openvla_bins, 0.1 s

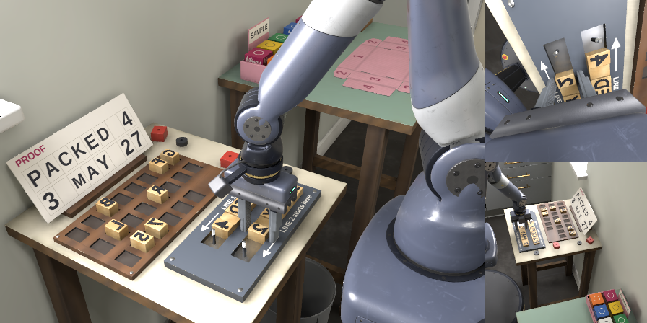R 29 116 851, 1 82 57, -86 -28 42, 44. Base. Camera 607, -1 -82 -57

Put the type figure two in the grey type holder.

128 120 123 128 128 128 102 128 128 128
